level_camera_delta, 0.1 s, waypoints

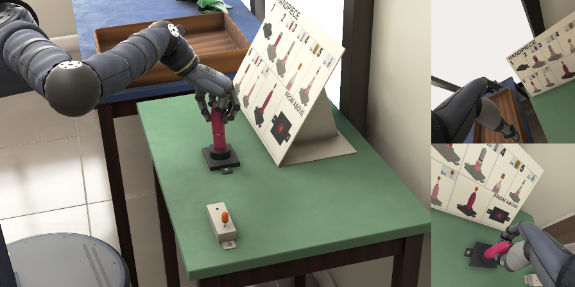R -36 709 1324, 0 100 1, 100 0 -8, 22, tips 14 28 124, 24 65 125, 6 65 125, -10 43 56, -22 42 51. L -123 488 1672, 0 100 0, -92 0 -39, 96, tips 15 12 123, 21 -106 124, 4 -106 125, -13 -107 122, -28 -104 102. Base. Camera 822, -3 51 86, 100 6 0

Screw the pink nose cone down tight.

R501500500498573501486t503518495i498490497m500494498r500499500l501499500 L500500501500500500500 B500500500
